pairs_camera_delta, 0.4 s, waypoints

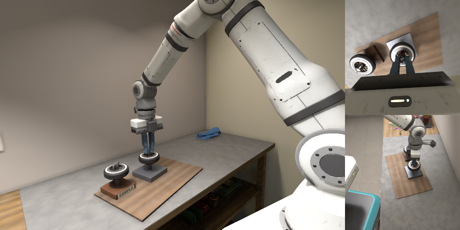R -89 130 712, 4 98 17, 80 -14 59, 14. Camera 362, -4 -98 -18

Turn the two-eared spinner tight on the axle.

position x=+0 y=+4 z=+1 rotation rx=+1.8 ry=+40.4 rz=+7.1 grip=-10
